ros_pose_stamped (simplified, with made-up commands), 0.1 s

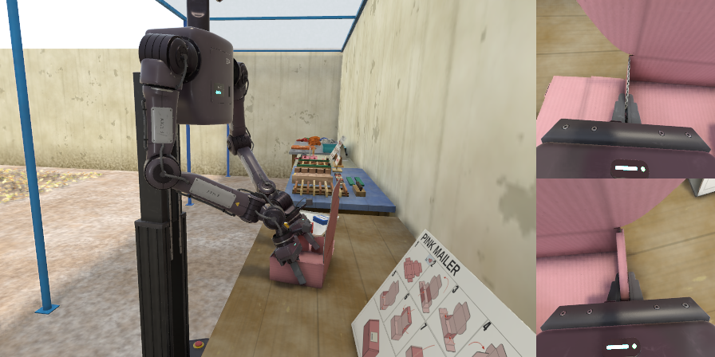R 425 -71 22, 47 -2 -88, -2 -100 2, 10. L 430 174 35, 68 -1 -73, -2 -100 0, 2. Base. Camera 587 -1016 520, -28 94 -19, 96 29 2
right_pose: {position: {x: 0.4254, y: -0.0706, z: 0.0224}, orientation: {x: 0.971, y: -0.006, z: 0.240, w: 0.010}}
right_gripper: {position: 0.0098}
left_pose: {position: {x: 0.4295, y: 0.1744, z: 0.0354}, orientation: {x: 0.931, y: -0.009, z: 0.365, w: 0.003}}
left_gripper: {position: 0.0021}
base: {forward: 0.0000, left: 0.0000, turn_left: 0.000}

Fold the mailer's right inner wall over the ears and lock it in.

right_pose: {position: {x: 0.4252, y: -0.0713, z: 0.0142}, orientation: {x: 0.970, y: -0.011, z: 0.244, w: 0.012}}
right_gripper: {position: 0.0000}
left_pose: {position: {x: 0.4277, y: 0.1735, z: 0.0334}, orientation: {x: 0.933, y: -0.014, z: 0.360, w: 0.006}}
left_gripper: {position: 0.0000}
